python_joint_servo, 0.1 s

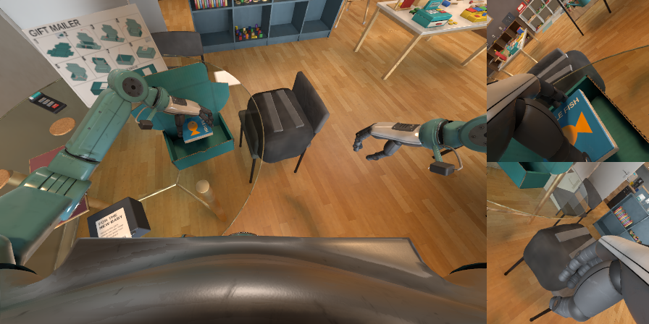R joints -12 65 19 123 77 -64 -13, 400 -363 150, 0 0 -100, 82 57 0, 24, tips 15 27 124, 21 66 125, 4 66 125. L joints 45 34 -31 98 67 -79 -30, 512 166 121, 1 -1 -100, -42 91 -1, 96, tips 14 8 124, 21 -102 125, 4 -103 126. Torso joints 279. Base. Head 0 62. Camera 144 0 564, 47 0 -88, 0 -100 0
right.servo_j([-0.201, 1.140, 0.328, 2.148, 1.342, -1.112, -0.234])
right.gripper.move(0.024)
right.move_thumb(0.015, 0.027, 0.124)
right.move_index(0.021, 0.066, 0.125)
right.move_middle(0.004, 0.066, 0.125)
left.servo_j([0.777, 0.590, -0.545, 1.715, 1.171, -1.372, -0.527])
left.gripper.move(0.096)
left.move_thumb(0.014, 0.008, 0.124)
left.move_index(0.021, -0.102, 0.125)
left.move_middle(0.004, -0.103, 0.126)
torso.move(0.279)
base.move(0.000, 0.000, 0.000)
head.move(-0.001, 1.080)

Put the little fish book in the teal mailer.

right.move_thumb(0.015, 0.028, 0.124)
right.move_index(0.021, 0.067, 0.125)
left.servo_j([0.770, 0.591, -0.545, 1.713, 1.169, -1.363, -0.532])
left.gripper.move(0.081)
left.move_thumb(0.015, -0.020, 0.127)
left.move_index(0.021, -0.085, 0.129)
left.move_middle(0.004, -0.091, 0.126)
